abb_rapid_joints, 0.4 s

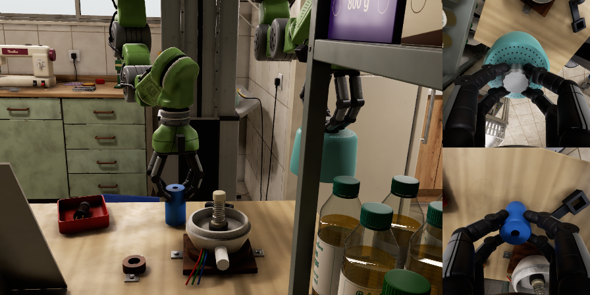R joints -17 -10 49 70 127 139 41, 471 -80 74, 0 0 -100, -23 97 0, 19, tips 20 -17 145, 18 17 145, -18 20 146, -18 -21 146. L joints 0 14 69 36 105 165 131, 581 198 252, 0 0 -100, -90 -44 0, 18, tips 18 16 146, 18 -18 146, -18 -15 146, -18 13 145. Torso joints 833. Base. Camera 1284 -79 409, -95 11 -28, 11 99 2
T_ROB_R: MoveAbsJ [-16.9,-10.1,48.9,69.7,126.9,138.6,40.7], vmax, fine, tool0;
T_ROB_R: g_MoveTo 18.6;
T_ROB_R: Set_thumb [20.3,-17.1,145.1];
T_ROB_R: Set_index [18.4,17.5,145.3];
T_ROB_R: Set_middle [-18.4,19.5,146.0];
T_ROB_R: Set_ring [-18.4,-21.4,146.2];
T_ROB_L: MoveAbsJ [0.2,13.9,69.0,35.7,105.4,164.5,131.1], vmax, fine, tool0;
T_ROB_L: g_MoveTo 18.0;
T_ROB_L: Set_thumb [18.5,16.4,145.5];
T_ROB_L: Set_index [18.4,-17.6,146.1];
T_ROB_L: Set_middle [-18.4,-14.6,146.1];
T_ROB_L: Set_ring [-18.4,13.3,145.2];
Set_torso [832.5];
Set_base [0.0,0.0,0.0];

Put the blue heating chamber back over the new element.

T_ROB_R: MoveAbsJ [-17.0,-12.8,59.5,66.7,118.5,149.4,32.5], vmax, fine, tool0;
T_ROB_R: g_MoveTo 3.6;
T_ROB_R: Set_thumb [18.3,7.9,133.0];
T_ROB_R: Set_index [19.4,-18.5,125.3];
T_ROB_R: Set_middle [-17.4,-20.5,124.0];
T_ROB_R: Set_ring [-17.4,18.6,124.2];
T_ROB_L: MoveAbsJ [0.2,13.9,69.1,35.6,105.4,164.6,131.1], vmax, fine, tool0;
T_ROB_L: g_MoveTo 3.1;
T_ROB_L: Set_thumb [15.7,-11.8,129.5];
T_ROB_L: Set_index [24.4,21.4,122.2];
T_ROB_L: Set_middle [-12.4,21.4,124.6];
T_ROB_L: Set_ring [-12.4,-18.7,126.2];
Set_base [0.1,0.0,0.0];
